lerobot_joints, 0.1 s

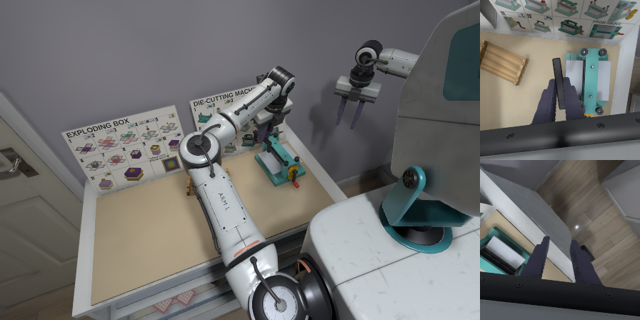R joints 113 39 -104 77 -73 94 -96, 539 -261 199, 1 0 -100, -74 -67 -1, 40. L joints 105 13 -90 74 88 -93 -102, 571 55 203, 26 8 -96, 29 -96 0, 14. Torso joints 352. Base. Camera -36 302 784, 67 -17 -73, -31 -95 -6
{"right_j1.pos": 112.6, "right_j2.pos": 39.2, "right_j3.pos": -104.1, "right_j4.pos": 77.1, "right_j5.pos": -73.4, "right_j6.pos": 94.1, "right_j7.pos": -95.6, "right_grip.pos": 31, "left_j1.pos": 104.6, "left_j2.pos": 12.6, "left_j3.pos": -90.4, "left_j4.pos": 73.9, "left_j5.pos": 87.5, "left_j6.pos": -93.2, "left_j7.pos": -102.4, "left_grip.pos": 11, "t1.pos": 351.5, "forward.pos": 0.0, "left.pos": 0.0, "turn_left.pos": 0.0}

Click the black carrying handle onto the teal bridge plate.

{"right_j1.pos": 112.5, "right_j2.pos": 39.3, "right_j3.pos": -104.1, "right_j4.pos": 77.2, "right_j5.pos": -73.5, "right_j6.pos": 94.0, "right_j7.pos": -95.5, "right_grip.pos": 31, "left_j1.pos": 103.7, "left_j2.pos": 4.9, "left_j3.pos": -91.2, "left_j4.pos": 67.9, "left_j5.pos": 86.4, "left_j6.pos": -90.4, "left_j7.pos": -105.9, "left_grip.pos": 0, "t1.pos": 352.6, "forward.pos": 0.0, "left.pos": -0.1, "turn_left.pos": 0.0}
